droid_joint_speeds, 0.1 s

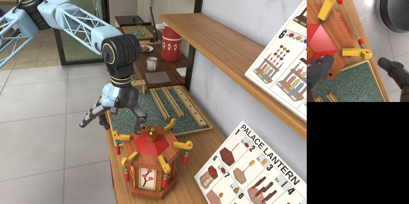R joints -22 65 -94 113 64 87 142, 519 -322 1024, -3 5 -100, -60 80 5, 82, tips 0 -56 176, 30 122 159, 0 49 178, -30 123 159. Torso joints 478. Base. Camera 174 -806 1533, 59 57 -57, 71 -70 3

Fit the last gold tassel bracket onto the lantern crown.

[-0.20, -0.05, 0.00, -0.07, -0.10, 0.08, -0.28, 0.49, 0.000, 0.000, 0.000, 0.000, 0.000, 0.000, 0.000, 0.000, 0.000, 0.000, 0.007, -0.009, 0.002, 0.000, 0.000, 0.00]
